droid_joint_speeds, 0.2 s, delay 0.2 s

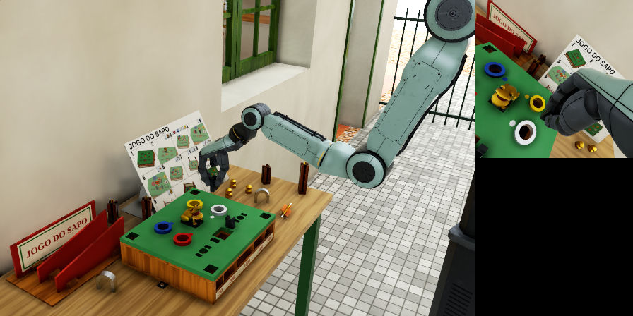R joints -17 12 94 4 -69 -7, 625 200 191, 0 0 -100, 91 40 0, 8, tips 20 44 148, 30 71 150, 8 71 150, -14 52 68. Torso joints 834. Base. Camera -362 990 857, 68 -61 -42, -65 -76 4

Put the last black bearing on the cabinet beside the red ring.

[-0.02, -0.07, 0.17, 0.56, -0.27, -0.92, 1.00, 0.000, 0.000, 0.000, 0.000, 0.000, 0.000, 0.000, 0.000, 0.000, 0.000, 0.000, 0.000, 0.000, 0.000, 0.000, 0.00]
